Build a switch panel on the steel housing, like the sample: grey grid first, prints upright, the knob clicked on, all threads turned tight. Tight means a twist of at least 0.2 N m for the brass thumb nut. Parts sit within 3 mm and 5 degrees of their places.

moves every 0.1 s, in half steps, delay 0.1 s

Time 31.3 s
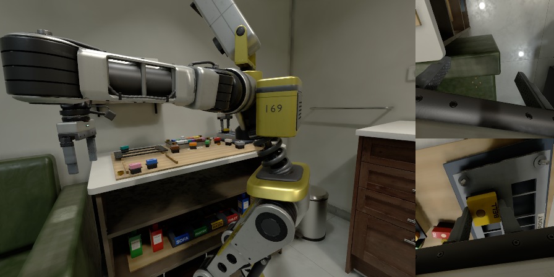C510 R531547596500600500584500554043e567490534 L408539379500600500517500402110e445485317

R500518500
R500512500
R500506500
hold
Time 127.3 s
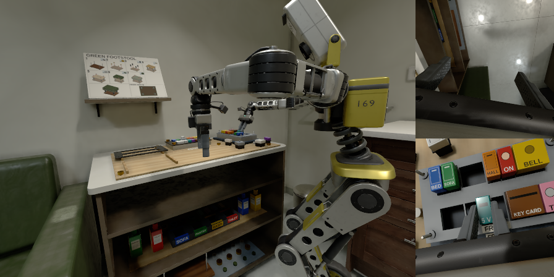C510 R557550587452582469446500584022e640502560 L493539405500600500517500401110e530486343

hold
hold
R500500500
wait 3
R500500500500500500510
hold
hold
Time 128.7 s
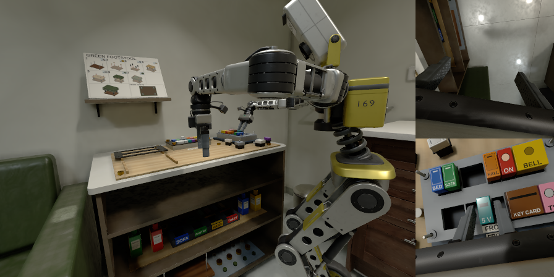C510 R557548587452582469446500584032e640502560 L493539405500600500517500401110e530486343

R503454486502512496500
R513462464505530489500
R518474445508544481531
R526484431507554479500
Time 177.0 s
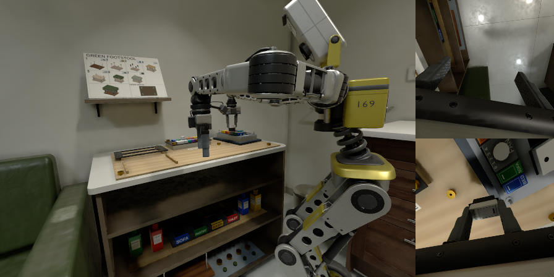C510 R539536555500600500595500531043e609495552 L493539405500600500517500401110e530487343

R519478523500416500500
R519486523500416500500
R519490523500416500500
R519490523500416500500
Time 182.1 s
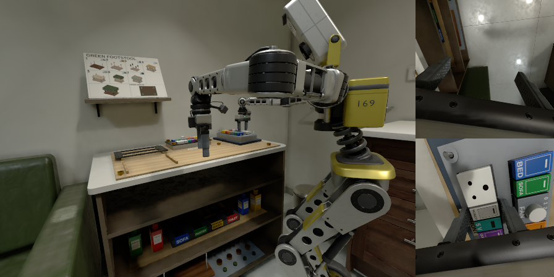C510 R561551582500600500416500446053e630497559 L493539405500600500517500401110e530486343

R502452501498508499500
R507448505496532498500
R515456511493562497500
R518472514491580496500
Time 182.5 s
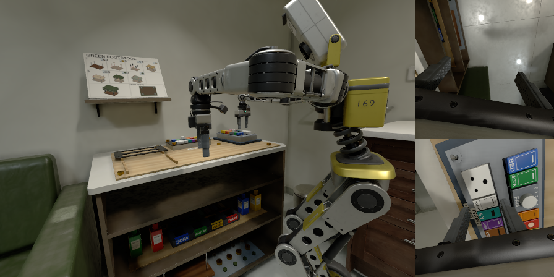C510 R561543582500600499413500451053e629494559 L493539405500600500517500401110e530486343

R520486515490584498492
R519490512491584501500
R518492514491584501500
R517492516492584503500
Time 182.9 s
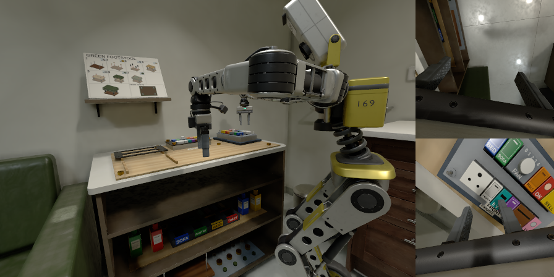C510 R566537585499600492401500515045e632493560 L493539405500600500517500401110e530486343

R515492515491586505500
R517492516491586505500
R517492518493584508500
R515492517494584508500
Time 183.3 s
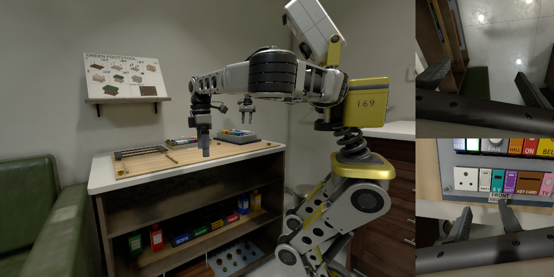C510 R570536589489599489430500571045e638493560 L493539405500600500517500401110e530486343

R517492518496584509500
R516496519499584508500
R516504519499580508500
R511514515499562508500
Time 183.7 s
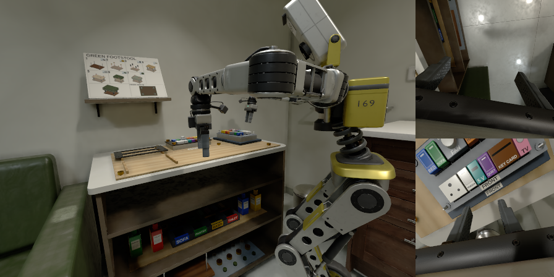C510 R573534593478598497485499599045e648493561 L493539405500600500517500401110e530486343

R509526510500540504500
R505522504499520502500
hold
hold
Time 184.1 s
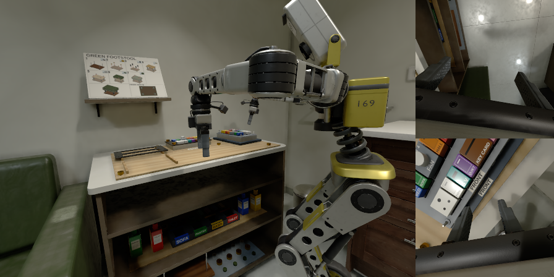C510 R575538595475597505518500598045e653495560 L493539405500600500517500401110e530486343

R500498500500500500500
B500500505
B500500515
B500500528
R498500499 L501500498 B500500540
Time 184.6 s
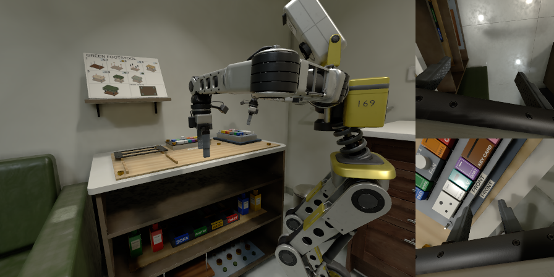C510 R572538594474597504517500599045e651495561 L494539403500600500519500402110e532486341

R496500498 B500500550
L499500497 B500500559
R498500499 L499500497 B500500567
B500500572
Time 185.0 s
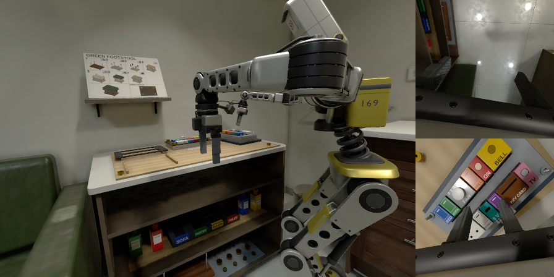C510 R549538584474597500502500600045e631495563 L500539384500600500533500406110e546486329

B500500575
R500500500 B500500576
B500500576
B500500573
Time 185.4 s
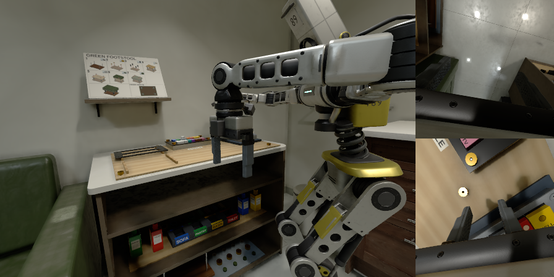C510 R521538566475597495483500599045e602495560 L511539360500600500551500414110e571486313

B500500567
B500500560
B500500551
B500500541
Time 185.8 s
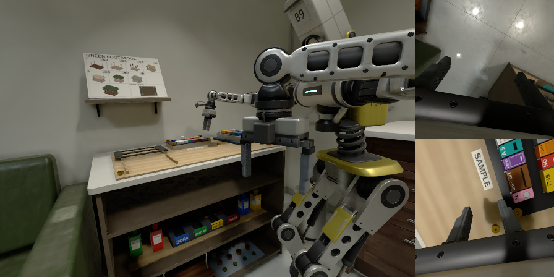C510 R492538538477597490460500592045e576495553 L531539335500600500569500428110e597486304

R501500503 L499500502 B500500529
B500500517
R503500503 L498500504 B502500505
L499500502 B511500500
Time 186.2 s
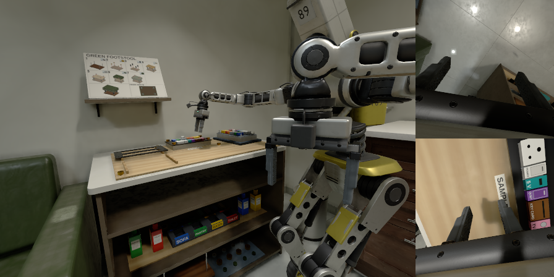C510 R483538525478597488452500588045e565495547 L541539326500600500576500435110e609486302

B524500499
B538500500
B549500499
B557500499
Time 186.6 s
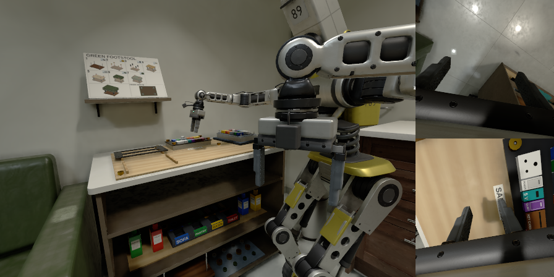C510 R474538524477597487452500588045e556495546 L532539325500600500576500435110e599486301

B561500500
B561500500
B556500500
B549500499
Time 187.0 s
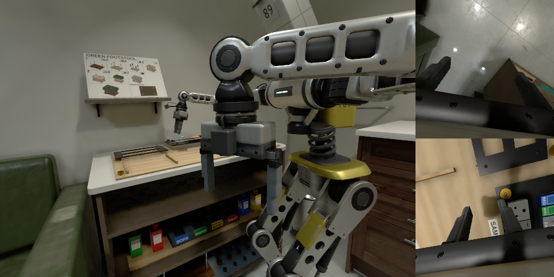C510 R449538520477597487452500588045e531495543 L506539322500600500576500435110e574486297

B539500499
B526500500
B511500500
hold
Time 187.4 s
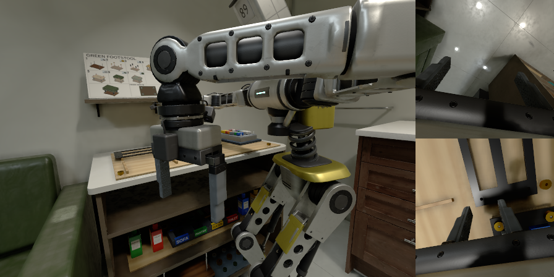C510 R431539518478597488452500588045e514495540 L488539319500600500576500435110e556486294

hold
hold
hold
hold
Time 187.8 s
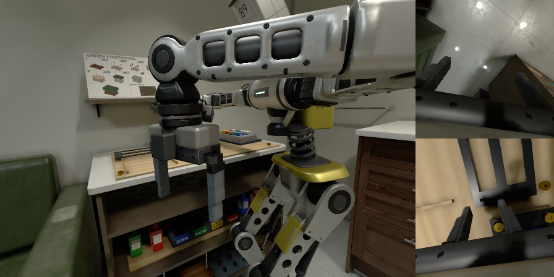C510 R431538518477597487452500588045e514495540 L488539319500600500576500435110e556486294

R488506504
R475514507
R464528509
R459540511
